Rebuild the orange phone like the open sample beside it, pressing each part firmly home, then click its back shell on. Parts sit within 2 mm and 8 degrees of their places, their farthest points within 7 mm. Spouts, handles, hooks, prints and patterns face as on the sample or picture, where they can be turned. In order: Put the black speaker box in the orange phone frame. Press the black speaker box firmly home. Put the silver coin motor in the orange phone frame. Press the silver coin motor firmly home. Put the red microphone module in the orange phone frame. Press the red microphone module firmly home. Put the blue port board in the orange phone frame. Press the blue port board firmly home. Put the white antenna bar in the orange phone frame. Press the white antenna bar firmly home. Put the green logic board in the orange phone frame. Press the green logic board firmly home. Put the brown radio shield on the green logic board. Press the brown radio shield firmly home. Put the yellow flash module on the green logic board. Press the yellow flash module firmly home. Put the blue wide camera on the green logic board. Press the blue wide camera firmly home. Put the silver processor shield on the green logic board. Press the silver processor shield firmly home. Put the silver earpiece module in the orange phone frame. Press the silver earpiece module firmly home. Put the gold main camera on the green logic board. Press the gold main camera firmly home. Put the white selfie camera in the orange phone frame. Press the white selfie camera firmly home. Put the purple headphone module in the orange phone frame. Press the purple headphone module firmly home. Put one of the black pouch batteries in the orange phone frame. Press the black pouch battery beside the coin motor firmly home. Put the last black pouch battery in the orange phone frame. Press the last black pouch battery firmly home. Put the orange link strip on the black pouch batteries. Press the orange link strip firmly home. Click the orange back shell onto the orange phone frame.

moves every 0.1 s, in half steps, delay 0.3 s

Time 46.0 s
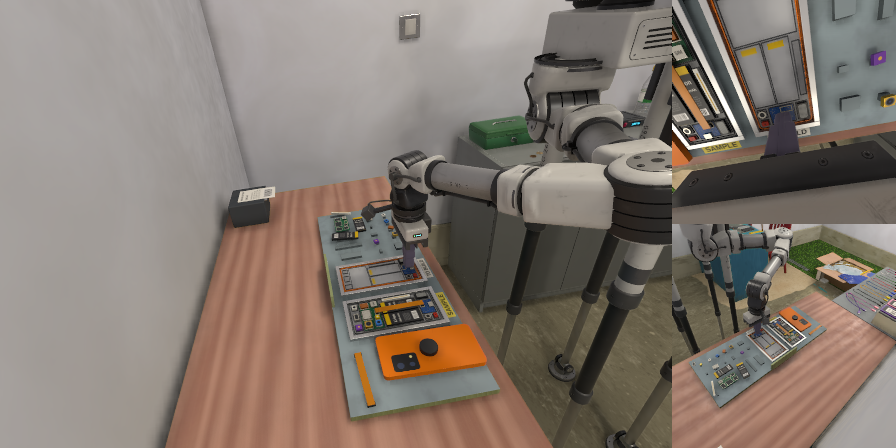C532 R525629405500600499487500599000e582555335

R500524500
R500524500
R500528500
R500534500
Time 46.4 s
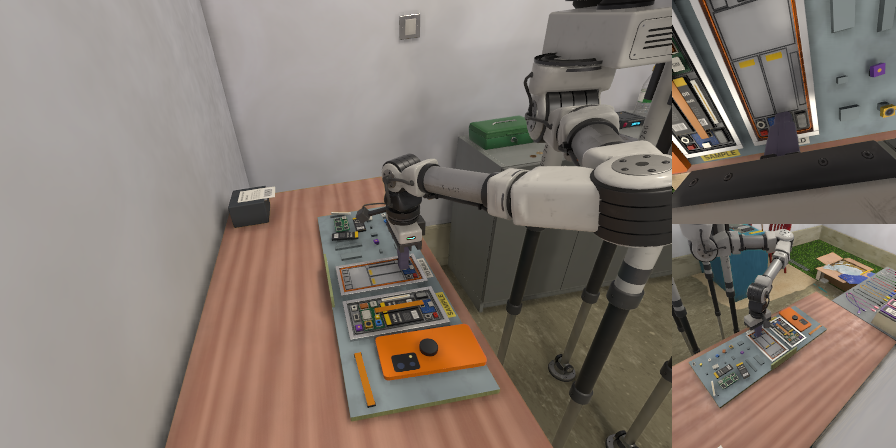C532 R523631405500600500487500599000e579556336

R500536500
hold
hold
R500516500
R500500500502500498518
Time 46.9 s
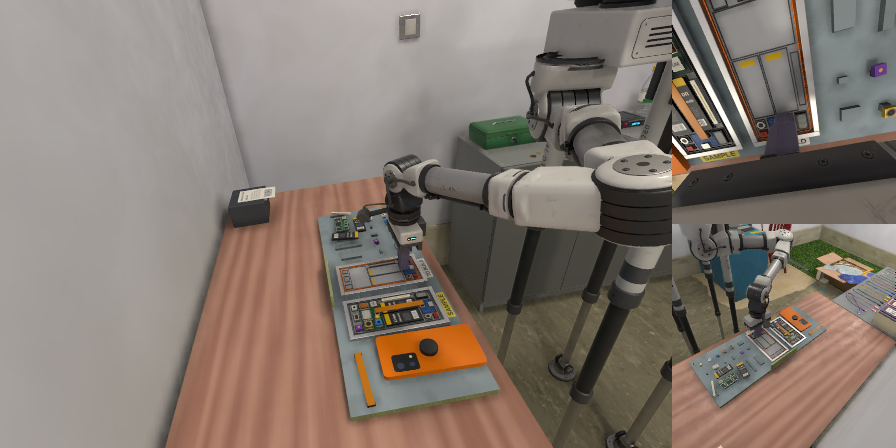C532 R523631405499600499487501599000e579556336

R500492500e506504497
R500486502e504502497
R497480507
R492478513500502500500
R484480527500504500500
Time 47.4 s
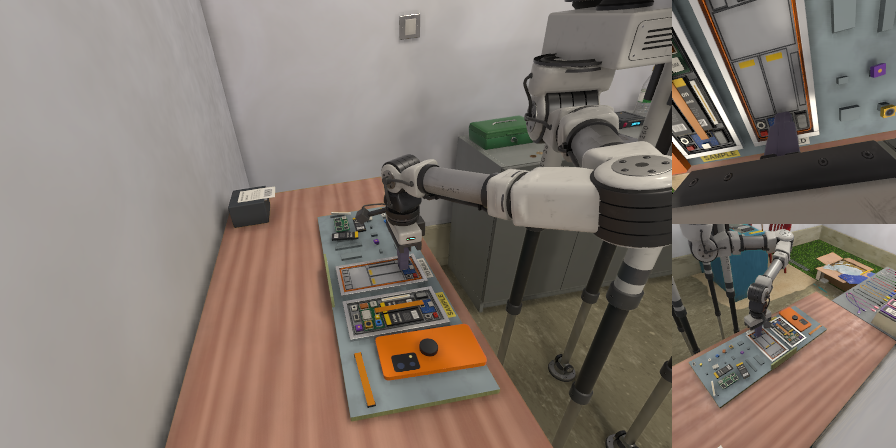C532 R522630405500600500487500599000e579556336

R478486542500506500500
R466494561500508500500
R458498575500510500500
R454500584500512500500
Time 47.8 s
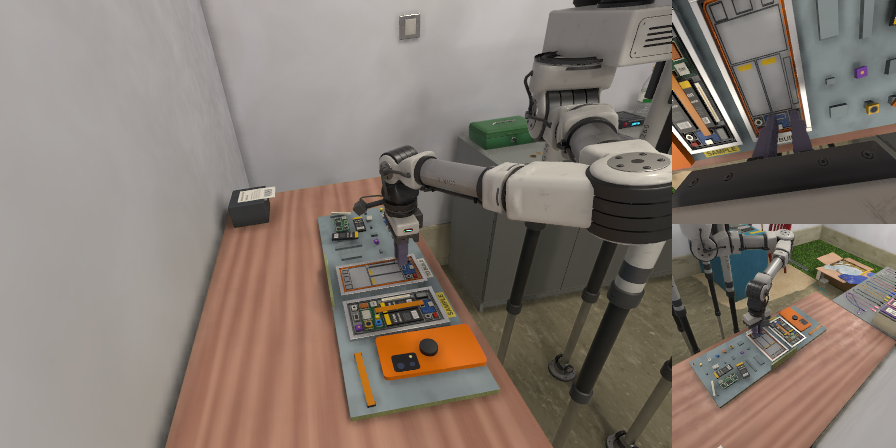C532 R521626408500600500489500599018e576555337

R452502588500512500500
R450502590500512502500
R449500592500512502500
R449500592500514500500
